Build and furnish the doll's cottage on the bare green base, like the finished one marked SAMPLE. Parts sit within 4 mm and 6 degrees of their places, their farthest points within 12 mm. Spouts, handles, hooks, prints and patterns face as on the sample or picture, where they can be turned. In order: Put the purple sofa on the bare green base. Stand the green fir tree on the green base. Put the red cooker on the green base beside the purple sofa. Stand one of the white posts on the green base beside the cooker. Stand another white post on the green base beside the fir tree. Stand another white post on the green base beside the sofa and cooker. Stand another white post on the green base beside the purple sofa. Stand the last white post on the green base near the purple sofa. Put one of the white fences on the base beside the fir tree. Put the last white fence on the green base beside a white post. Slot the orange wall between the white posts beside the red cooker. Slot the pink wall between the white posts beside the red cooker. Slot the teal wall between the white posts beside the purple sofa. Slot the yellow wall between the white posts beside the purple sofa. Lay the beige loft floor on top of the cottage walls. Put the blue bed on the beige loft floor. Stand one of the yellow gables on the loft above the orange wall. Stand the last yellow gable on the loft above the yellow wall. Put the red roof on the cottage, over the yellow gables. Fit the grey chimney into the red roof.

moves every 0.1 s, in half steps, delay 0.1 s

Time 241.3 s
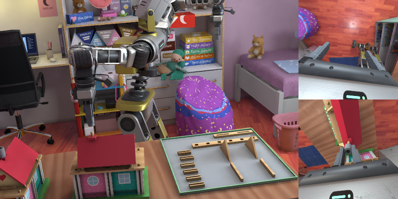C522 R444635534500600500506500400022e427593603 L592622791500600500478500402110e527573822

R500510500
R500502500
hold
hold
R501508502
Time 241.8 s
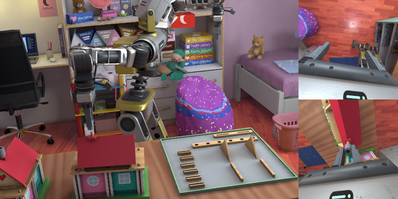C522 R444636534500600500506500400022e426593603 L592622791500600500478500402110e527573822

R503516501
R502516499
R502514499501500497500
R500514500
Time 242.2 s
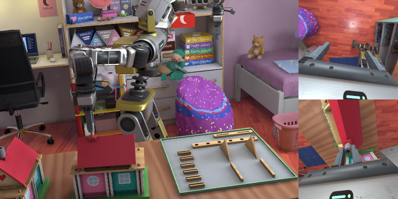C522 R444640534500600500506500400022e426594603 L592622791500600500478500402110e527573822

R500514500500500500500
R500516500
R500518500
R498518501
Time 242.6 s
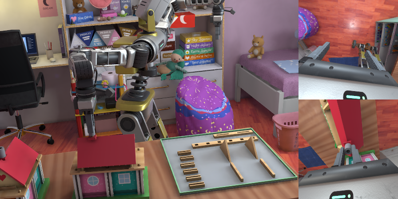C522 R444643534500600500507500400022e425595603 L592622791500600500478500402110e527573822

R500516500
R500512500
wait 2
R500508500
R500502500503500501515
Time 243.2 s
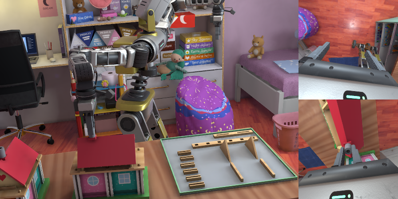C522 R444644534500600500506500400022e425596603 L592622791500600500478500402110e527573822

hold
R500502500500500500500
R500498500
R500496500
